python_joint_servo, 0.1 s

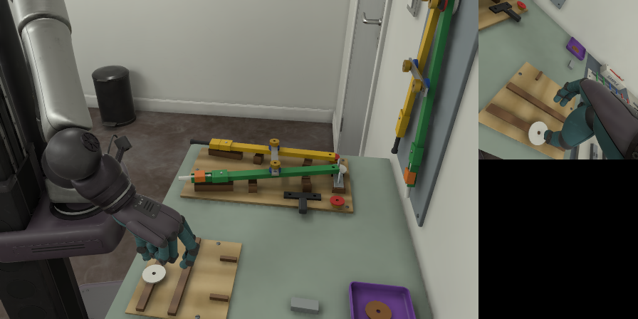R joints 96 -7 25 128 48 45 -86, 265 -261 64, 0 -1 -100, 96 -28 0, 53, tips 15 13 124, 24 80 125, 7 80 125, -10 40 66, -21 39 60. Torso joints 492. Base. Camera 334 -785 593, 9 83 -54, 99 -12 -1
arm.servo_j([1.678, -0.120, 0.439, 2.235, 0.844, 0.790, -1.498])
arm.gripper.move(0.053)
arm.move_thumb(0.015, 0.013, 0.124)
arm.move_index(0.024, 0.080, 0.125)
arm.move_middle(0.007, 0.080, 0.125)
arm.move_ring(-0.010, 0.040, 0.066)
arm.move_little(-0.021, 0.039, 0.060)
torso.move(0.492)
base.move(0.000, 0.000, 0.000)

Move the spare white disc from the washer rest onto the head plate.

arm.servo_j([1.633, -0.131, 0.312, 2.304, 0.866, 0.807, -1.611])
arm.move_thumb(0.015, 0.012, 0.124)
arm.move_middle(0.007, 0.081, 0.125)
